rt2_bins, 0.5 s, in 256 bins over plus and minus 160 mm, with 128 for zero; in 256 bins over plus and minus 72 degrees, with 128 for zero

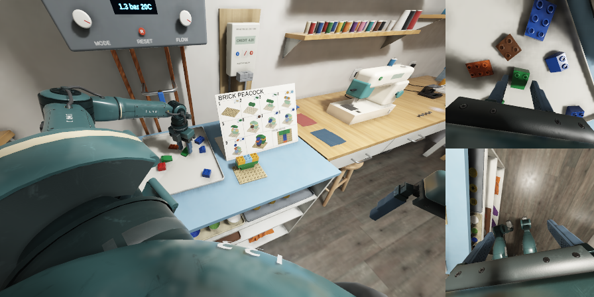R 394 -135 1008, 0 0 -100, 0 -100 0, 110. L 359 556 812, 0 0 -100, 25 -97 0, 46. Base. Head 43 42. Camera 91 57 1298, 54 51 -67, 68 -73 0

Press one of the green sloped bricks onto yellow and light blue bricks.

0 128 128 128 128 128 128 0 128 128 121 128 128 128 148 128 128 128 128 128
